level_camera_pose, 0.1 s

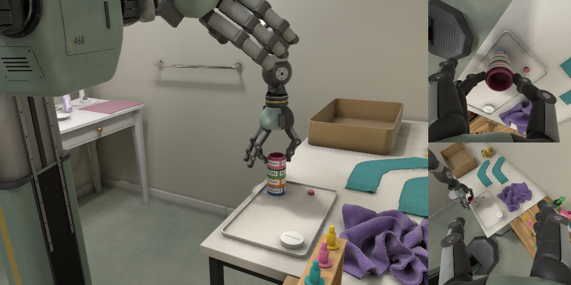R 46 29 534, 62 66 42, 48 10 -87, 126, tips 0 -75 145, 23 74 147, 0 74 147, -23 74 147. L 159 361 906, 1 100 -2, 99 -1 10, 44, tips 0 32 144, 23 -79 145, 0 -30 146, -23 -78 145. Camera 473, -1 33 95, 100 4 0
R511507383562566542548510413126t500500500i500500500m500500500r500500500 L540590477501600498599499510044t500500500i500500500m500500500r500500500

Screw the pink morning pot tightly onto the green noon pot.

R512507384562566542548510413126 L540592477501600499593499463029t500474492m500537485
